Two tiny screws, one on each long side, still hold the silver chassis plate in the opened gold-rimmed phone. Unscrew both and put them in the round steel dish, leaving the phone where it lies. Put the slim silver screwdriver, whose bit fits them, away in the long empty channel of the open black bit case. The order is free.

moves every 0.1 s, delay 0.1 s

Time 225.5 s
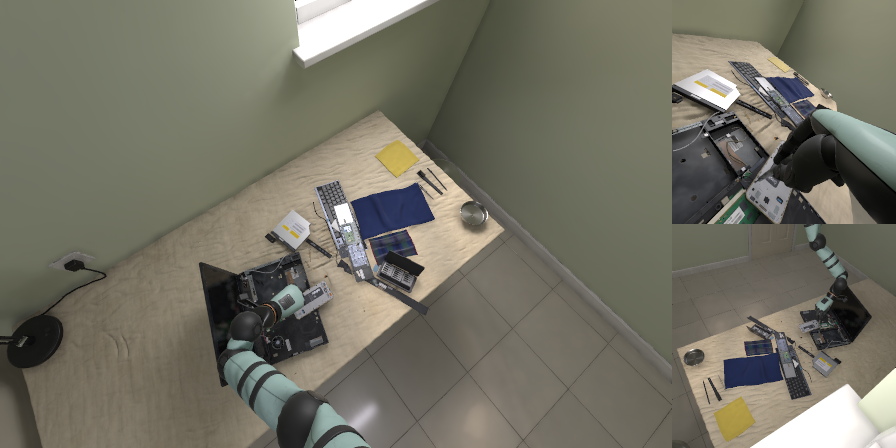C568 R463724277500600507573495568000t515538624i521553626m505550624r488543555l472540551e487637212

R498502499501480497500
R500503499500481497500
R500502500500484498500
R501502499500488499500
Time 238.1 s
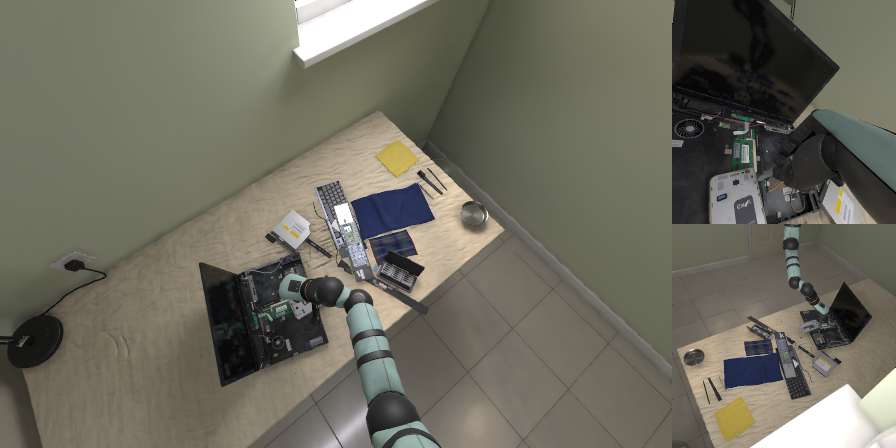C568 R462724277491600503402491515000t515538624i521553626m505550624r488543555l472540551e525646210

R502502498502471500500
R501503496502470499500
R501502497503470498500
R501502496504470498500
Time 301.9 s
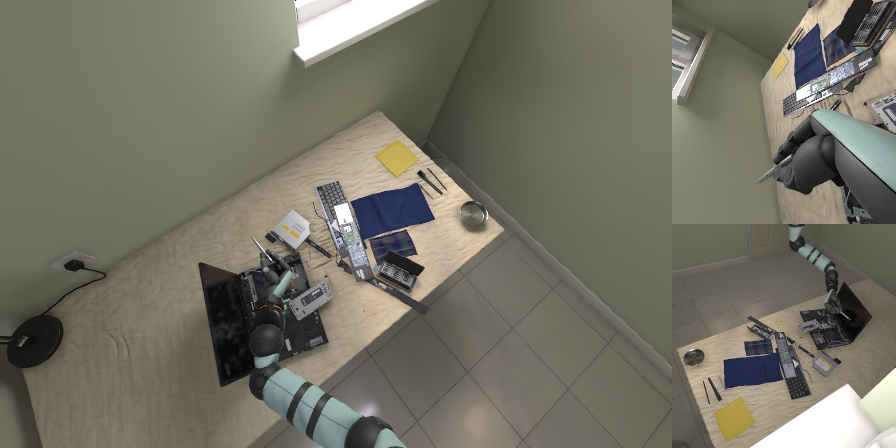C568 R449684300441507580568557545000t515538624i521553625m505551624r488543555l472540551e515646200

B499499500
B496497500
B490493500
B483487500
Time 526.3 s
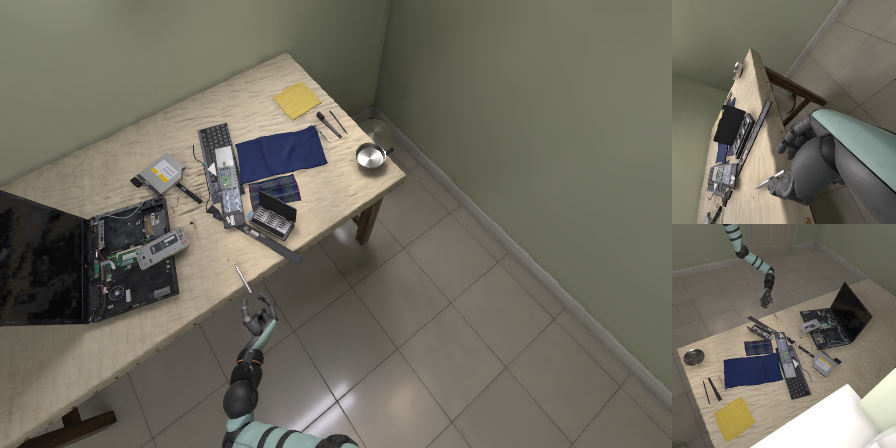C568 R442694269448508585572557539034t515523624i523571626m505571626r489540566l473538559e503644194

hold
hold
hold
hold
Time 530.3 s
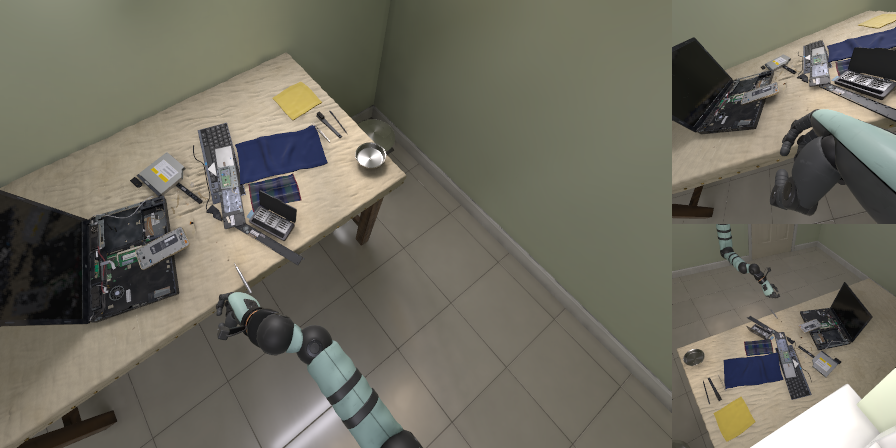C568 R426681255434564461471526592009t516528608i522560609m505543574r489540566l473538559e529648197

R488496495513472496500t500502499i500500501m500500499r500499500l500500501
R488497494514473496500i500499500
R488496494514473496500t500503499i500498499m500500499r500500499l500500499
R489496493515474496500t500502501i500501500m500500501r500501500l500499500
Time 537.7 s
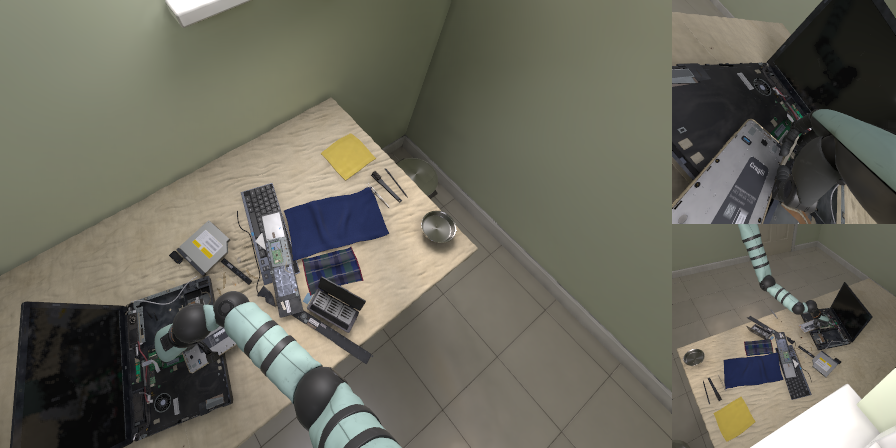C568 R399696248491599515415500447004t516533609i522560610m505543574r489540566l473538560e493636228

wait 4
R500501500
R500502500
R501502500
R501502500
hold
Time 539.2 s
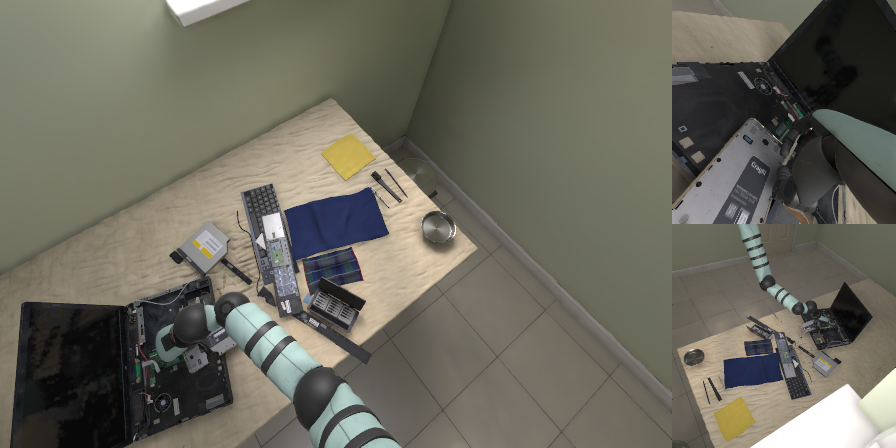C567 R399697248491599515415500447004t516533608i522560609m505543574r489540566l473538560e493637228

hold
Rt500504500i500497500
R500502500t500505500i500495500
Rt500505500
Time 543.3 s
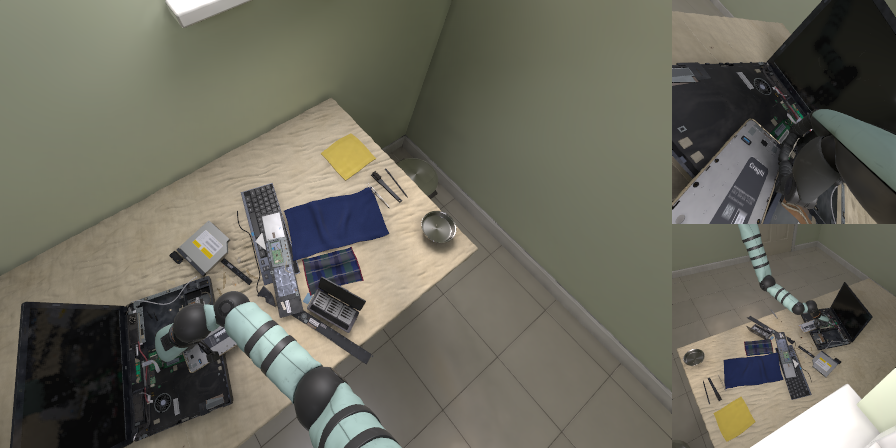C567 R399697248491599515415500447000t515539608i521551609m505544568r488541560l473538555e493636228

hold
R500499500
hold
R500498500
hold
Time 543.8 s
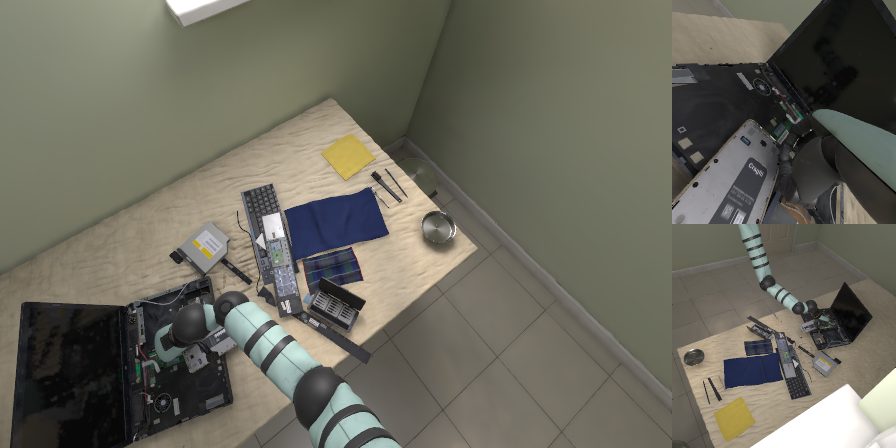C567 R399696248491599515415500447000t515539608i521551609m505544568r488541560l473538555e493636228

hold
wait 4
R500497500
R500494500
R502490501500501500500
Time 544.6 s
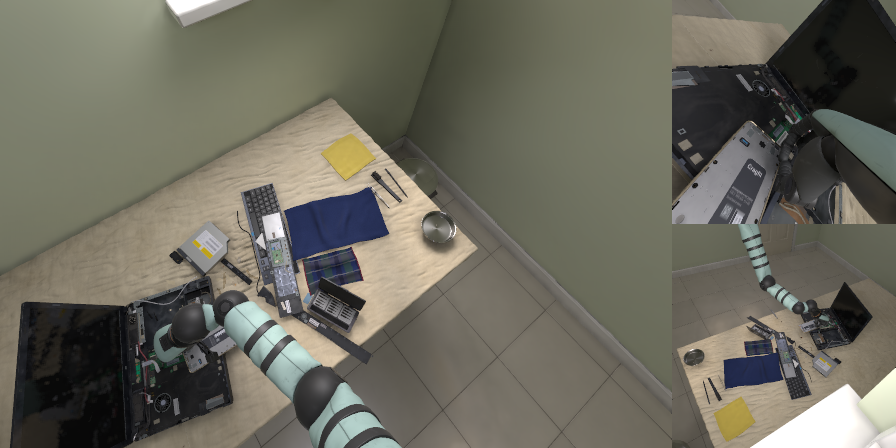C568 R399695248491599515415500447000t515539608i521551609m505544568r488541560l473538555e493636228

R507487503499504500500
R518482507497509501500
R527477512496514502500
R534477515496516502500
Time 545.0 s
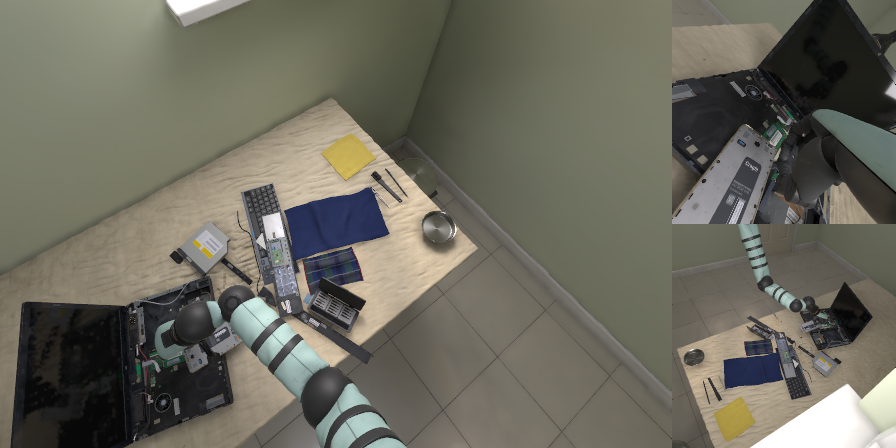C568 R403689250491599513412498453000t515539608i521551609m505544568r488541560l473538555e496638228

R536478516496517501500
R538483518496518502500i500497498
R538488520497518503500t501503499m500500499
R540491520497517503500r500500499l500501499
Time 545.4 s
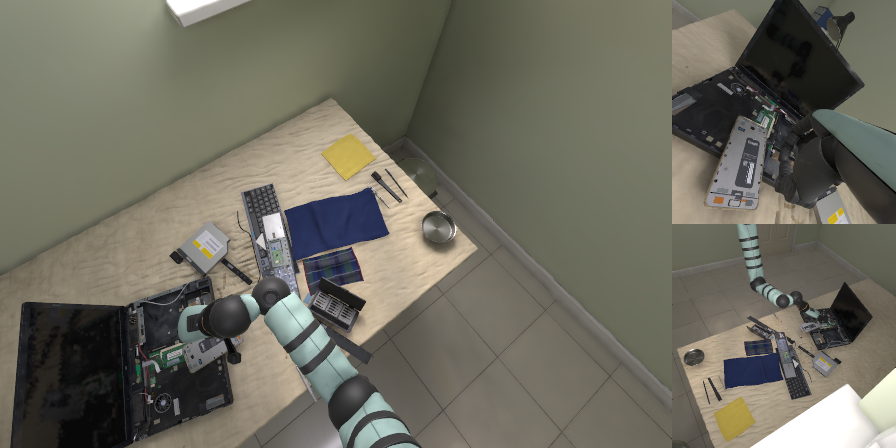C567 R418680257490599510403493477000t515539608i521551609m505544568r488541560l473538555e508642225

R540491522498517503500t501504498i500496498m500500498r500501498
R540492522498518503500m500500498l500501498
R540493521497518503500
R540493522498517503500m500500499r500500499
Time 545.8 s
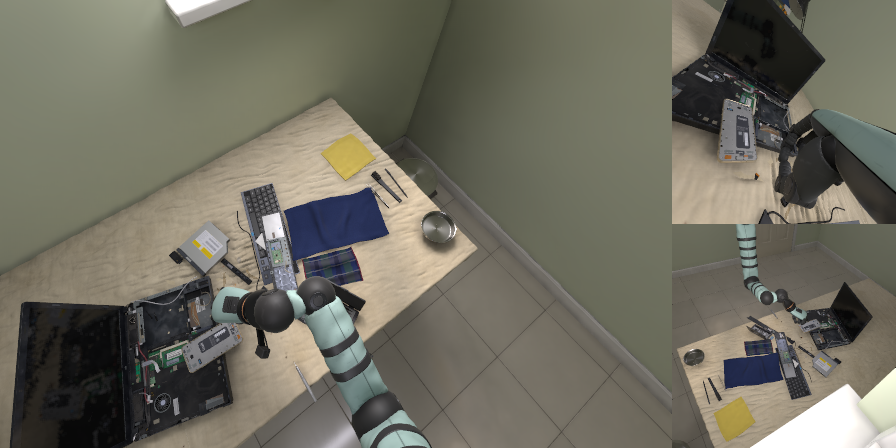C567 R438675268487599509401487508000t515539608i521551609m505544566r488542558l472539553e518646218

R541493523499517502500
R541494521499518502500
R542496522499518502500
R543497522499518502500
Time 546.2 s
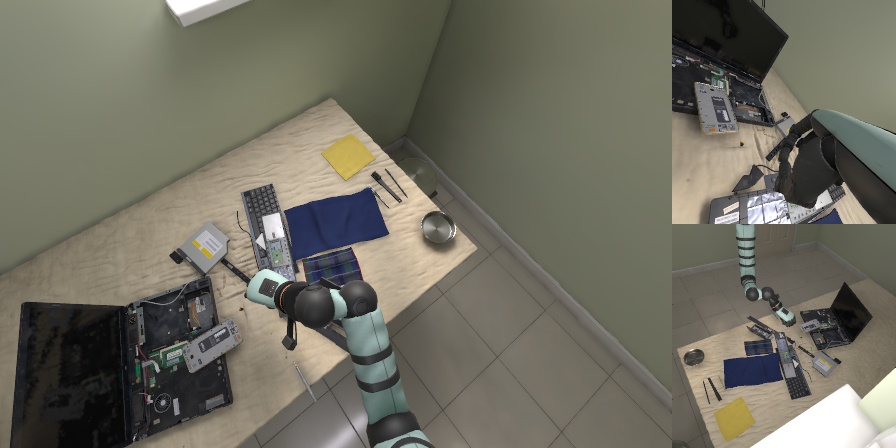C567 R456672277485598510408483534000t515539608i521551609m505544565r488542557l472539552e525647212

R543497523499518501500
R544499522500518501500
R544500523500518501500
R545500522500518500500
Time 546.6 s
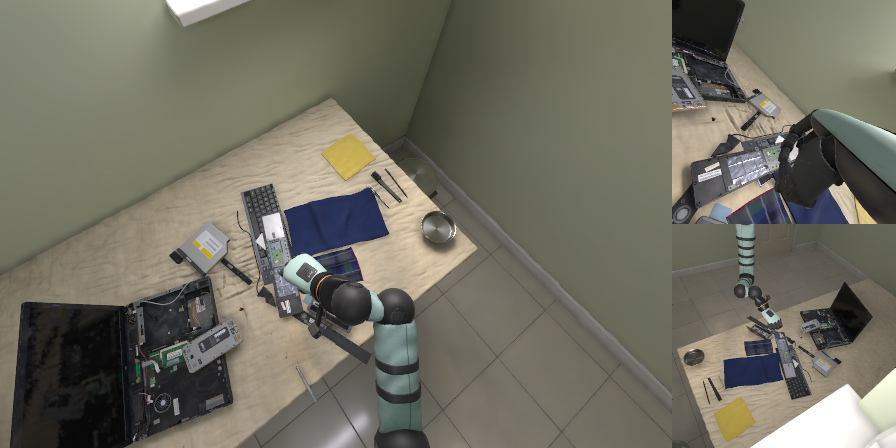C567 R476671288486598513421481558000t515539608i521551609m505544565r488542557l472539552e528648206

R545500523501518500500
R545500522500518500500
R545500522500518500500
R545501524501518500500
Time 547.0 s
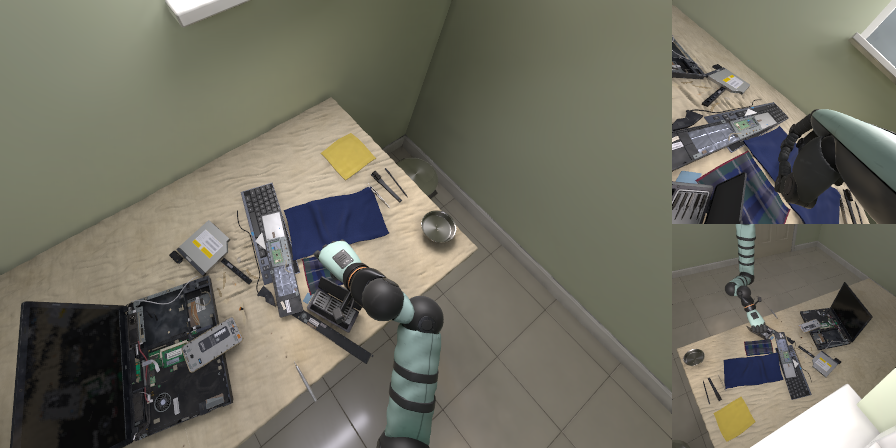C568 R496671298489598516440480578000t515539608i521551609m505544565r488542557l472539552e529648204

R545503522500517500500
R545503522500517500500
R545503523500517500500
R545505521500516500500
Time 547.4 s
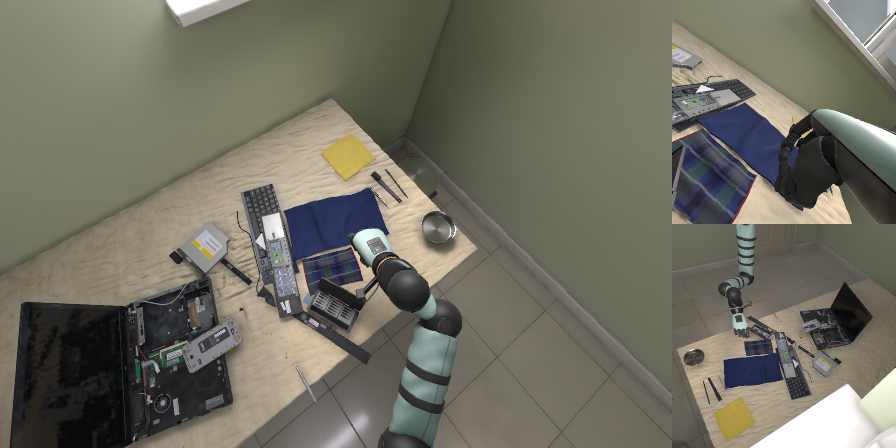C567 R516672308492598519463480591000t515539608i521551609m505544565r488542557l472539552e530648204

R545505522500516499500
R545507521499515499500
R545508521499515499500
R546508522500515499500
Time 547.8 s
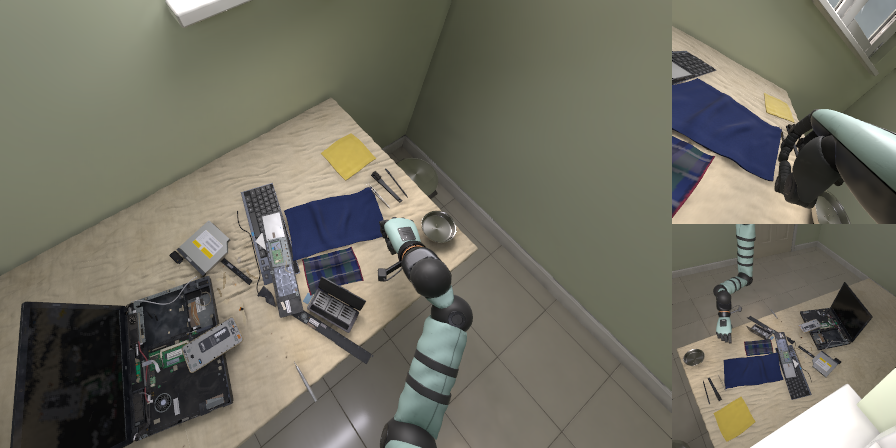C568 R536675318496598519485481597000t515539608i521551609m505544565r488542557l472539552e531648207

R545508521500514499500
R545508521499514499500
R545508522499515499500
R543509521500514499500
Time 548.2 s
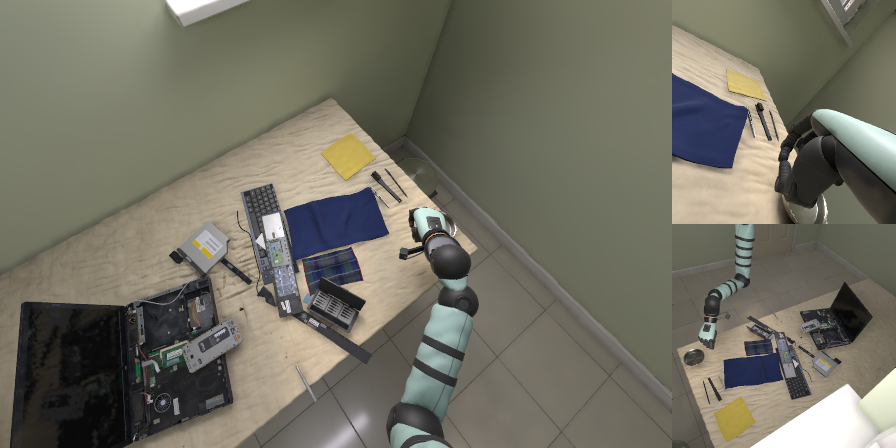C568 R556679327500598518507482598000t515539608i521551609m505544565r488542557l472539552e535647214

R538511519500513499500
R531515515499511499500
R522519512498508499500
R515522508498506500500
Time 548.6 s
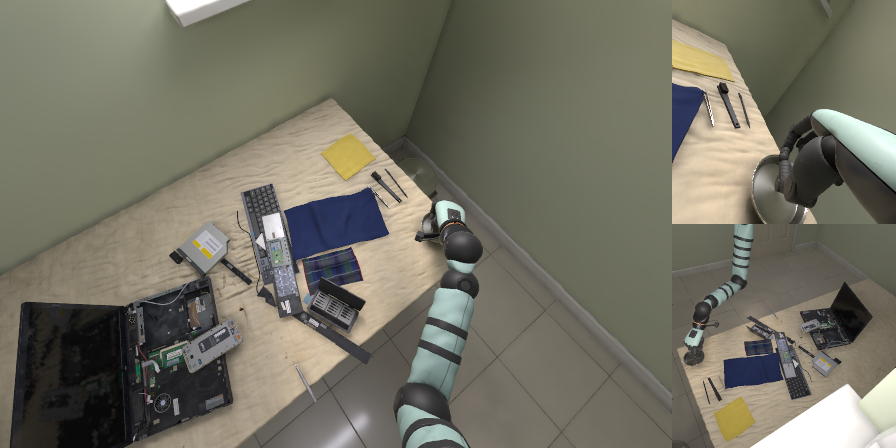C567 R572685334503599516524484596000t515540608i521550609m505544565r488542557l472539552e538645222

R510523507499505500500m500500499
R507520505499504500500
R504515503499503500500
R502508502
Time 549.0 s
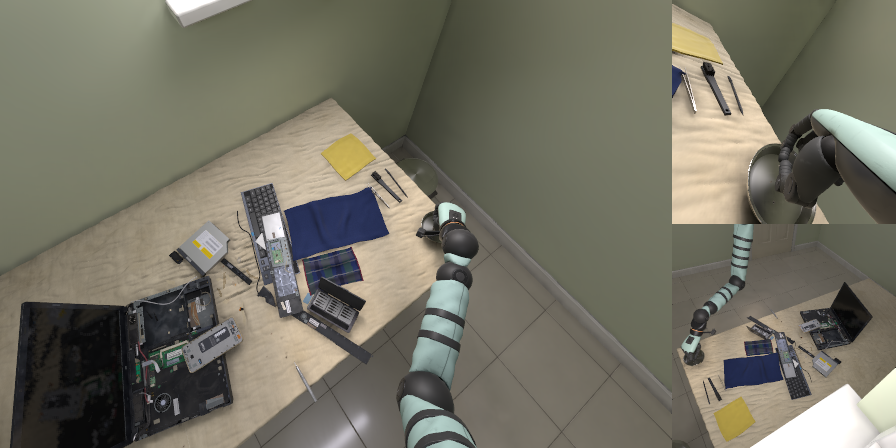C567 R577693337504599514531486594000t515540608i521550609m505544564r488542557l472539552e540644226

hold
Rt501502500i500499500
Rm500500502r500500501l500500501
R500500500i500499499m500500503r500500502
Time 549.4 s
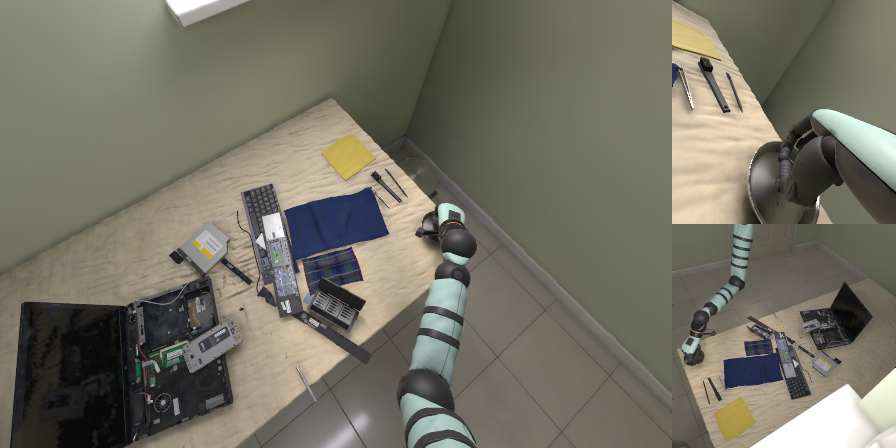C567 R577695337504599513532486594000t515540608i521550609m505544564r488542557l472539553e540643227

Rt500502499i500498499l500499502
Rm500500502r500499502
hold
hold
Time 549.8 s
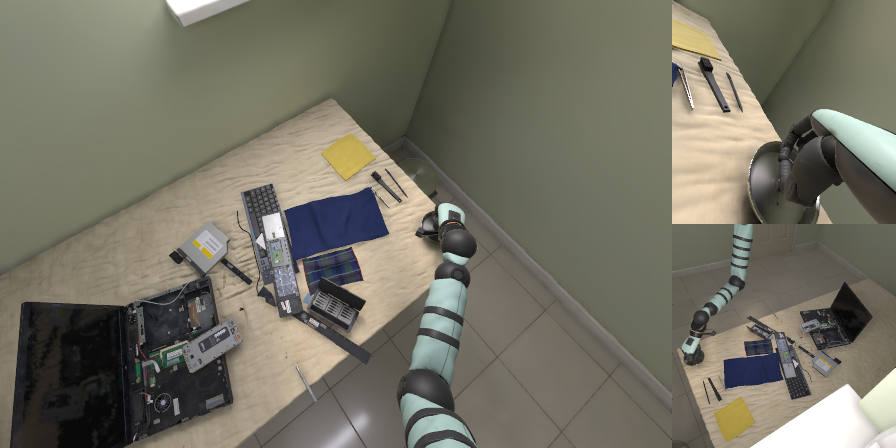C567 R577695337504599513532486594000t515540608i521550609m505544567r488541560l473539554e540643227

R500502500
R500504500t501502499
R500506500
R500508500
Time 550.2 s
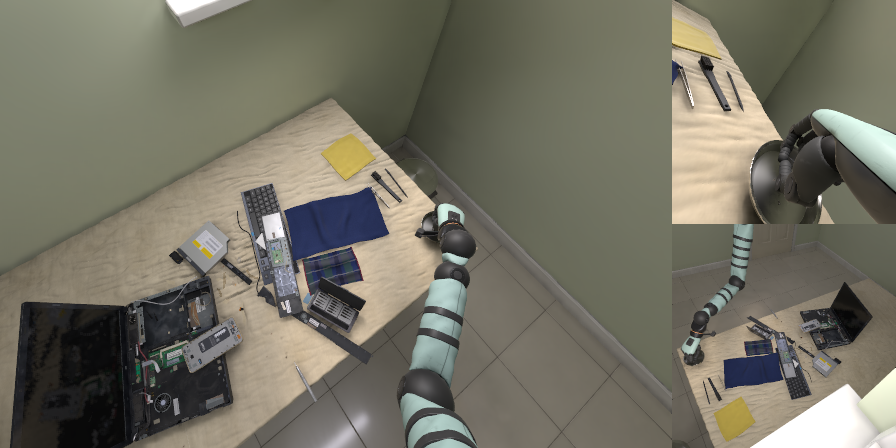C567 R577696337504599513532486594000t515540608i521550609m505544568r488541560l473539555e540643227

R500507500
R500505500
hold
hold
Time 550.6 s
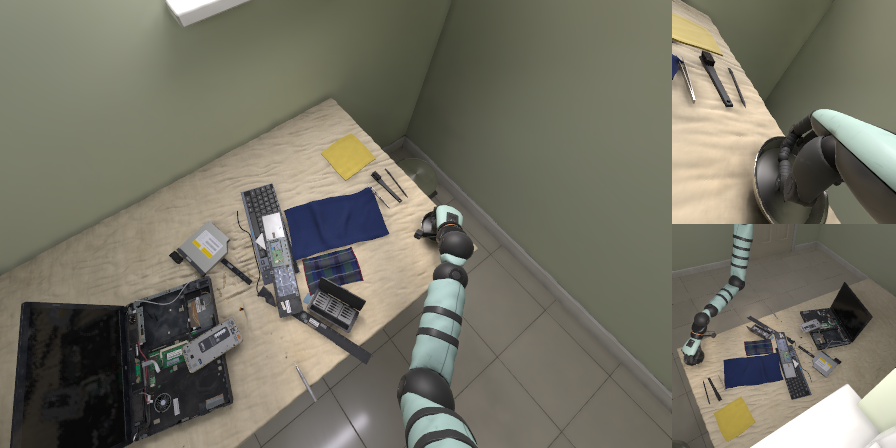C567 R577699337504599513532486594000t515540608i521550609m505544568r488541560l473539555e540643227

hold
Rt500501499i500500499m500500501r500500501l500500501
Rt500497500i500504500m500499503r500500503l500499502
Rt500493500i501509500m500500505r500499505l500499504
Rt500493501i501509500m500500505r500499505l500499504
hold
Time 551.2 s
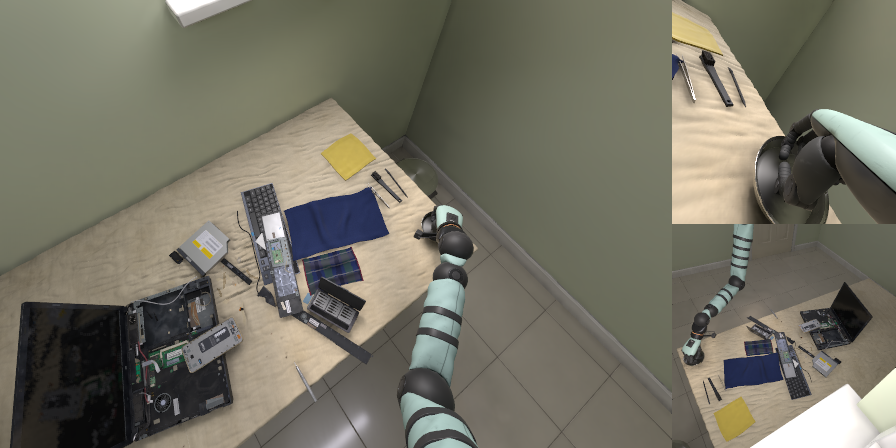C567 R577699337504599513532486594000t515536608i522556609m505544572r489540564l473538558e540643227

Rt500498500m500500502
hold
Ri500501501
hold
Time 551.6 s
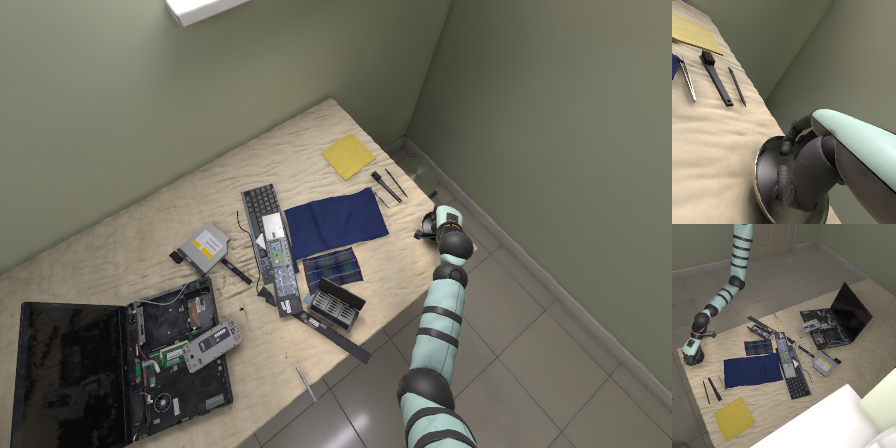C568 R577699337504599513532486594004t515533608i522560609m505544574r489540566l473537559e540643227

hold
hold
hold
hold
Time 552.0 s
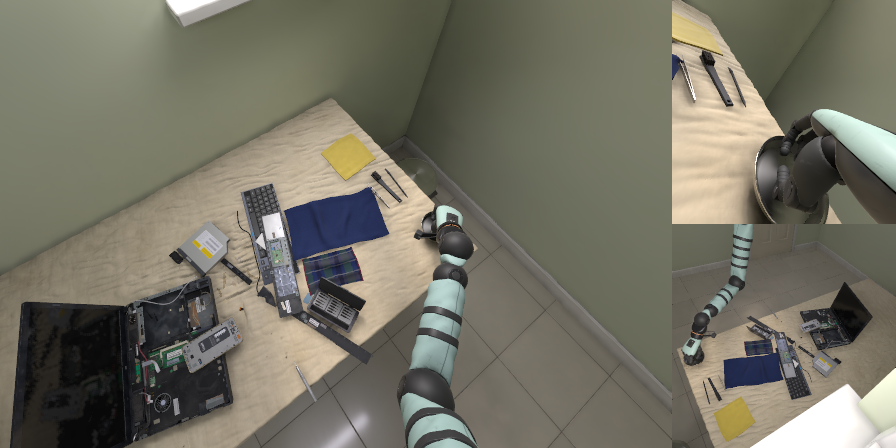C568 R577699337504599513532486594005t515532608i522560610m505544574r489540566l473537559e540643227

hold
hold
hold
Ri500501500
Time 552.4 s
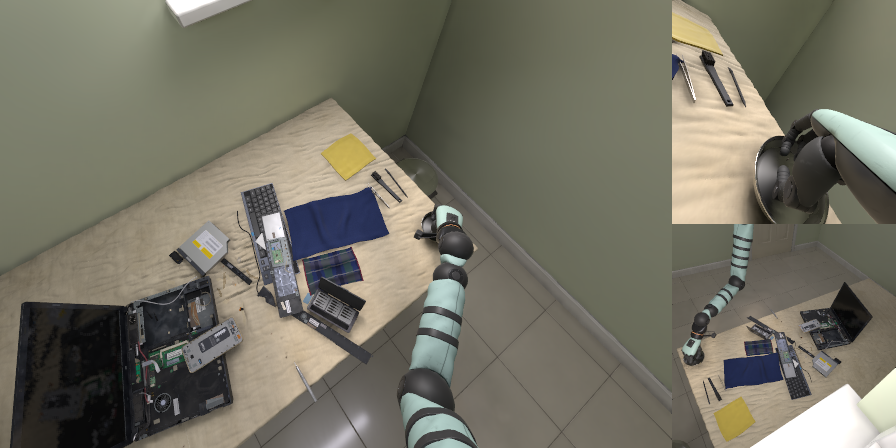C568 R577699337504599513532486594005t515532608i522560610m505544574r489540566l473537559e540643227

hold
hold
hold
hold
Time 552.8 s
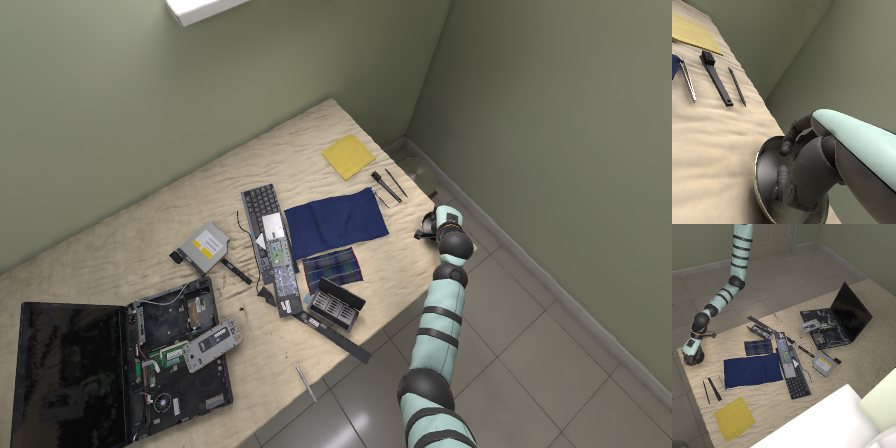C568 R577699337504599513532486594005t515532608i522560609m505544574r489540566l473537559e540643227

hold
hold
hold
Ri500502501
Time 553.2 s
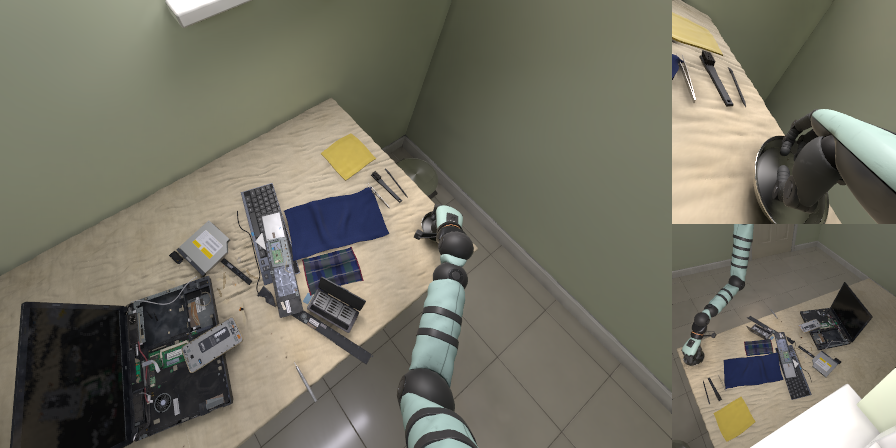C568 R577699337504599513532486594005t515532608i522560609m505544574r489540566l473537559e540643227

hold
hold
hold
hold
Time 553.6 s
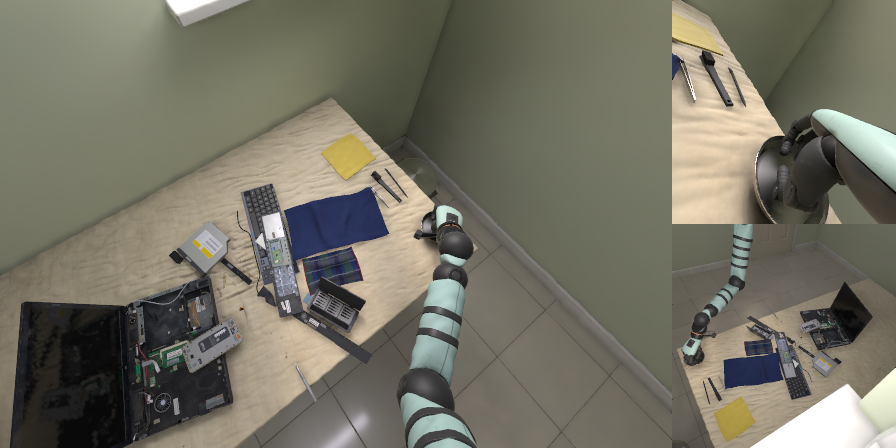C568 R577699337504599513532486594005t515532608i522561610m505544574r489540566l473537559e540643227

hold
hold
hold
hold
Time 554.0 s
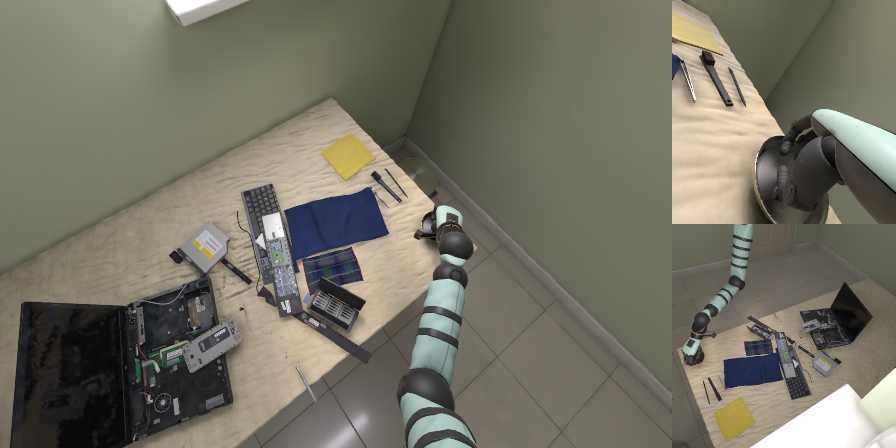C568 R577699337504599513532486594005t515532608i522561610m505544574r489540566l473537559e540643227

hold
hold
hold
Ri500501500
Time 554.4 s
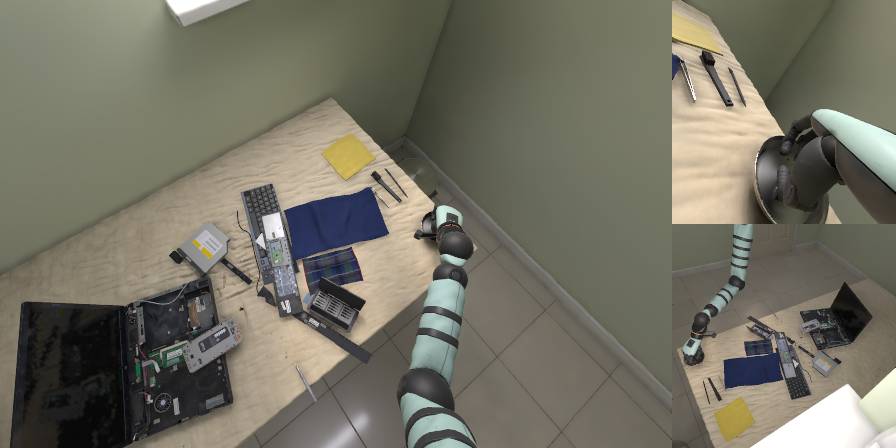C568 R577699337504599513532486594005t515532608i522561610m505544574r489540566l473537559e540643227

hold
hold
Ri500501501
hold
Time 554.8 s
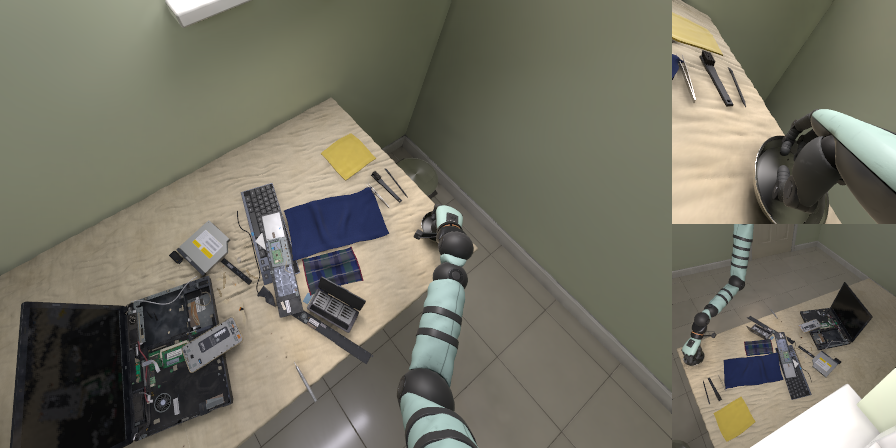C568 R577699337504599513532486594005t515532608i522561609m505544574r489540566l473537559e540643227

R500499500
R501496500
R501491500
R502486500i500499499
